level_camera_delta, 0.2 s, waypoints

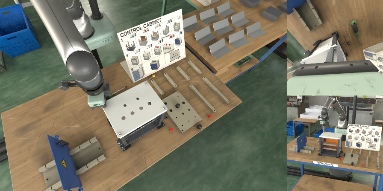R -151 515 241, 0 100 0, -18 0 98, 9. Base. Camera 750, 2 88 47, 100 -2 0

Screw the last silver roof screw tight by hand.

R500502500500556501491
